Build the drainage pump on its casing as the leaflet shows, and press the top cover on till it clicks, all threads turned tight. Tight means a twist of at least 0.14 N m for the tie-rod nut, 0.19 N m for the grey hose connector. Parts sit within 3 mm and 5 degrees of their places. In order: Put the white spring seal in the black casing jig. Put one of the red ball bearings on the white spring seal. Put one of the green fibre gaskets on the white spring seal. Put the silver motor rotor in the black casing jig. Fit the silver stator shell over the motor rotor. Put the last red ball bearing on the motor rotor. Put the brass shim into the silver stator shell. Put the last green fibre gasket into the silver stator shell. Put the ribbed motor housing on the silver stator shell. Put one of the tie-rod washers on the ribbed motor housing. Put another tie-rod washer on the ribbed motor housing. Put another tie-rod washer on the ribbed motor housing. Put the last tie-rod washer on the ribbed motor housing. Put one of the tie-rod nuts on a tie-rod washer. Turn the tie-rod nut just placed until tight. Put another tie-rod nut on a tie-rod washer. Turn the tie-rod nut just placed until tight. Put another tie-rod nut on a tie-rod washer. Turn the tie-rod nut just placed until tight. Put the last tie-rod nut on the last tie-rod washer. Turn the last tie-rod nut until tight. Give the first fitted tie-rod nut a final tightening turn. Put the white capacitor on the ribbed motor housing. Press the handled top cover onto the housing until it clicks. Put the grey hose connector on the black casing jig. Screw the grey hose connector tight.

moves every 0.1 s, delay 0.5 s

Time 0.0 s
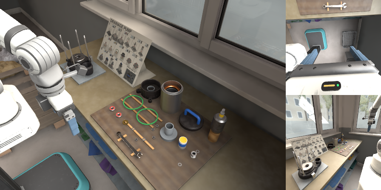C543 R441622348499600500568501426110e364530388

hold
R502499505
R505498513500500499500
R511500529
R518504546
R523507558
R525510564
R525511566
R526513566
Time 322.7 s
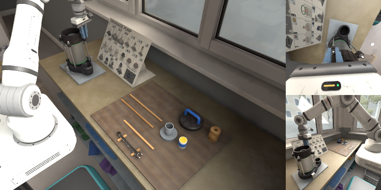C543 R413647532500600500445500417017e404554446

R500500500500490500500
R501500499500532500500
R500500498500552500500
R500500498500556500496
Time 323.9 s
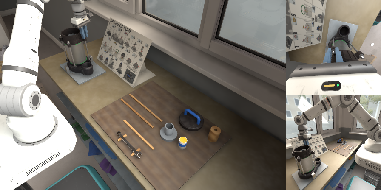C543 R413647532500600500445500416013e404554447

R500500500500490500500
R501500499499532501500
R501500498500552501500
R500500498500556500496
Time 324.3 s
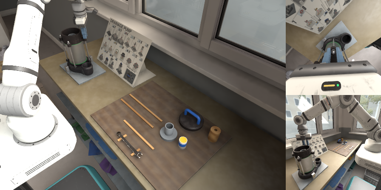C543 R413647533500600500517500401018e404554447

R500500498500557500500
R499500498500549500510
R500500500500510500505
R501500501500468500500
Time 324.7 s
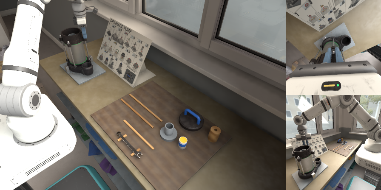C543 R413647533500600500503500400013e404554447

R501500502500448500500
R500500502500444500500
R499499503500443499500
R499499503500447499500
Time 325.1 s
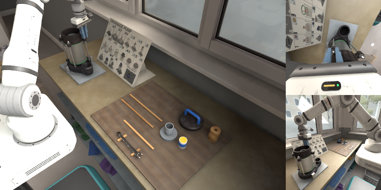C543 R413647532500600500450500414013e404554446

R499500501500467500500
R500501500500488500500
hold
hold
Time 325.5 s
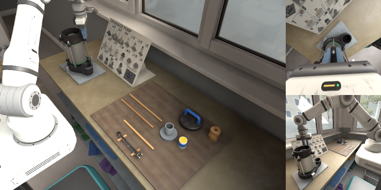C543 R413647533500600500517500401018e404554447

R500499498500523501492
R501499497500547501500
R501499497500556500500
R500500498500556500500
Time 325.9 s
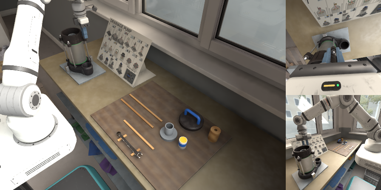C543 R413647534500600500554500416018e404555447

R499500498500556501500
R499500498500549501504
R500500500500510500500
R500500502500468499500
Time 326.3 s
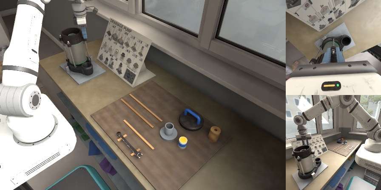C543 R413647533500600500513500401015e404554447

R501500502500448499500
R500500502500444500500
R500499502500443500500
R499500502500451500491
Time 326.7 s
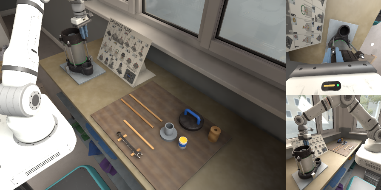C543 R413647532500600500450500414016e404554446

R500500500500490500500
R500500498500532500500
R501499498500552500500
R500499498500556500500
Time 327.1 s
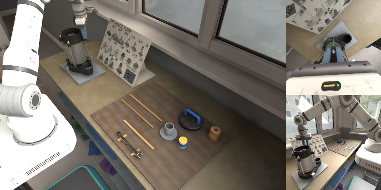C543 R413647533500600500527500404018e404554447

R499499498500557501500
R499499498500549501510
R500499500500510500504
R501499501500468499500
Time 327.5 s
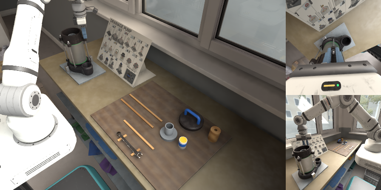C543 R413647533500600500514500401014e404554447

R501500502500448500500
R500500502500444500500
R499500502500444500500
R499500502500451500491
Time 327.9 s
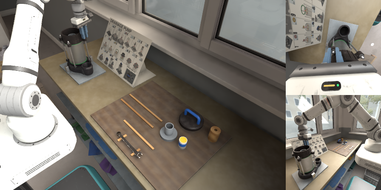C543 R413647532500600500450500414020e404554446

R500500501500490500500
R501500499500532500500
R501500498500552500500
R500500498500557500500
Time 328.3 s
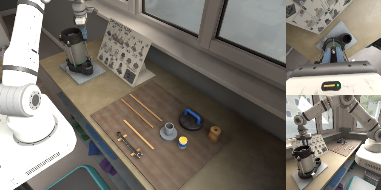C543 R413647533500600500517500401018e404554447

R500500498500557500500
R499500498500549500510
R500500500500510500504
R501500501500468500500
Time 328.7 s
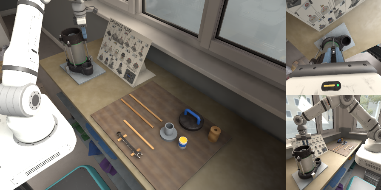C543 R413647533500600500503500400014e404554447

R501500502500447500500
R500500502500444500500
R499500503500444500500
R499500502500451499491
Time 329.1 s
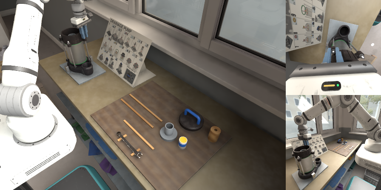C543 R413647532500600500449500414016e404554447

R500500500500490500500
R501500499500532500500
R501500498500552500500
R500500498500556500500
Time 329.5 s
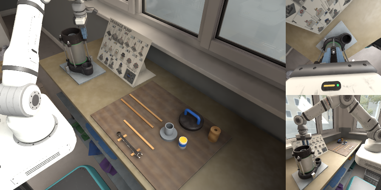C543 R413647534500600500527500404018e404555447

R500500498500557501500
R499500498501549501510
R500499500501510500504
R501499501500468499500
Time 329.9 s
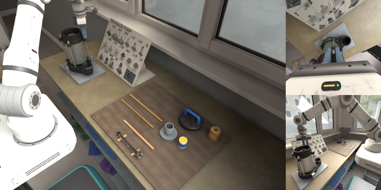C543 R413647533500600500513500401014e404555447

R501500502500447499500
R500500502500444500500
R499500503500444500500
R499500502500451499491
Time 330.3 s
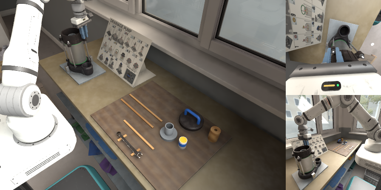C543 R413647532500600500445500416019e404554446

R500500500500490500500
R500500499500532500500
R500500498500552500500
R500500497500556501500
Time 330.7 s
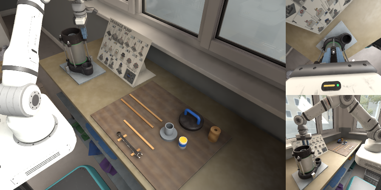C543 R413647533500600500517500401018e404554447

R499500498500557501500
R499500498500549501510
R500500500500510500505
R500500502500468500500
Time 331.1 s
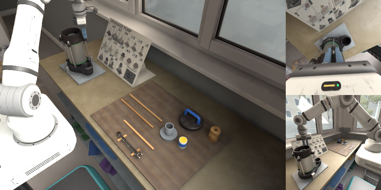C543 R413647533500600500503500400013e404554447

R500499502500447499500
R500499502500444499500
R500499502500444500500
R500500502500451500492
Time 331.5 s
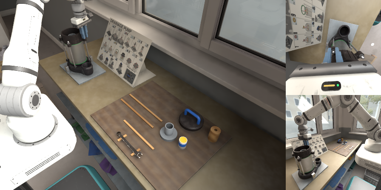C543 R413647532500600500449500414019e404554446

R500500500500490500500
R500500499500532500500
R500500498500552500500
R500500498500556501496
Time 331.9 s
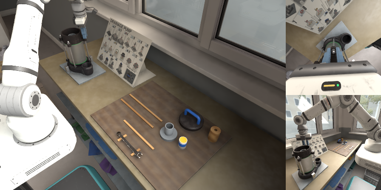C543 R413647533500600500517500401018e404554447

R499500498500557501500
R499500498500549500510
R500500500500510500505
R500500502500468500500
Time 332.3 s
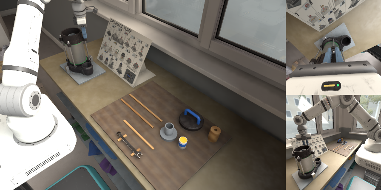C543 R413647533500600500503500400013e404554447

R501500502500448500500
R500500502500444500500
R500500502500447499500
R500500502500454499500
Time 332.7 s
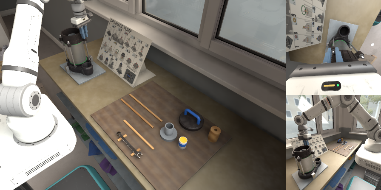C543 R413647532500600500450500414018e404554446

R499500501500472500500
hold
hold
hold
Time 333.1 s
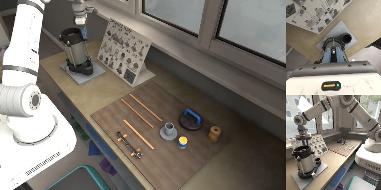C543 R413647533500600500525500403018e404554447

R500500500500500500489
hold
hold
hold
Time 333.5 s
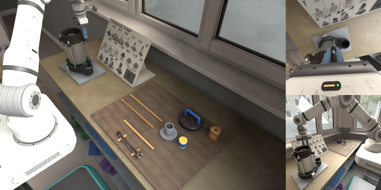C543 R413647534500600500548500412018e404555447

hold
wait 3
R500499500500506500500
R500499499500516500500
R500499499500522500500
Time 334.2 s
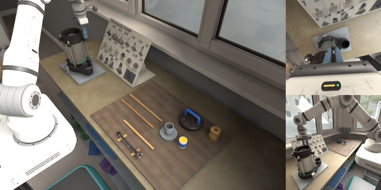C543 R413647534500600500548500412012e404555447

R500499499500524500500
R500499499500525500500
R500499499500525500500
R500499499500525500500
